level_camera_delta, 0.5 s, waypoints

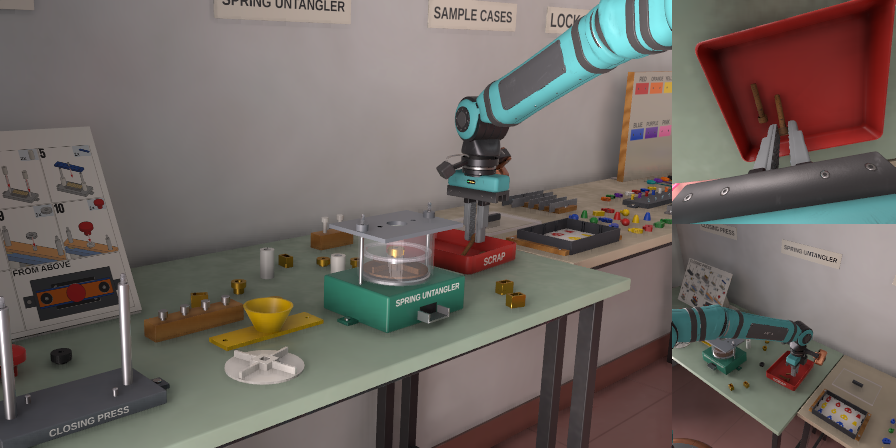R 276 352 1448, 0 100 0, -72 0 70, 13. Camera 396, 0 23 97, 100 -2 0

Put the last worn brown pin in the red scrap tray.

R508522507500500500497
